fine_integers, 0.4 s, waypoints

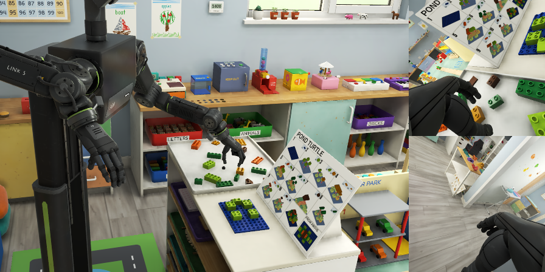R 277 -441 422, 0 0 -100, 92 -39 0, 81, tips 13 -10 103, 18 89 104, 3 90 105, -11 90 102, -24 88 86. L 443 392 72, 0 1 -100, -100 -2 0, 46, tips 13 -10 104, 20 -69 105, 5 -68 105, -8 -34 55, -18 -33 50. Base. Camera 675 -1260 910, -19 90 -40, 97 23 5
27678,-44096,42163,-26152,-17358,63,8060,1258,-1040,10328,1773,8902,10426,334,8964,10527,-1051,8993,10217,-2364,8786,8575,44276,39221,7228,-22409,22014,108,4566,1268,-1029,10435,2004,-6876,10533,531,-6834,10527,-818,-3366,5546,-1789,-3292,4991,0,0,0

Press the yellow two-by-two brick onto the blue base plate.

27678,-44096,42163,-26152,-17352,77,8060,1252,-1034,10329,1776,8897,10428,330,8961,10529,-1056,8989,10218,-2368,8783,8577,47339,44476,7428,-22323,22155,45,4584,1264,-1046,10435,2004,-6859,10532,529,-6885,10520,-823,-3374,5500,-1823,-3277,4841,-17,3,2
